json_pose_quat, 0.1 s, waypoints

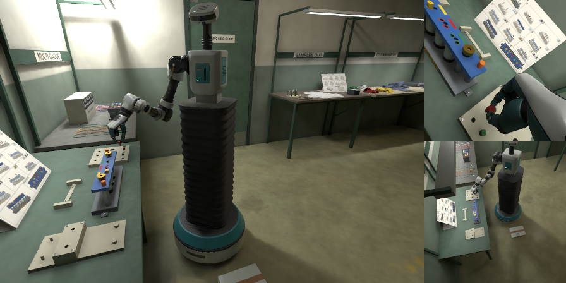R 419 -354 128, 1 0 -100, 89 -46 1, 3, tips 15 33 124, 16 58 125, 7 44 66, -10 41 59, -22 41 53. Base. Camera 1258 470 555, -87 -31 -38, -33 94 0
{"arm": {"position": [0.419, -0.354, 0.128], "rotation": [0.003, 0.855, 0.519, 0.004], "gripper": 0.003, "thumb": [0.015, 0.033, 0.124], "index": [0.016, 0.058, 0.125], "middle": [0.007, 0.044, 0.066], "ring": [-0.010, 0.041, 0.059], "little": [-0.022, 0.041, 0.053]}, "base": [0.000, 0.000, 0.000]}

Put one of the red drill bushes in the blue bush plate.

{"arm": {"position": [0.497, -0.306, 0.168], "rotation": [0.008, 0.915, 0.404, 0.001], "gripper": 0.000, "thumb": [0.016, 0.039, 0.123], "index": [0.017, 0.052, 0.123], "middle": [0.007, 0.044, 0.065], "ring": [-0.010, 0.042, 0.059], "little": [-0.021, 0.041, 0.054]}, "base": [0.001, 0.000, 0.000]}
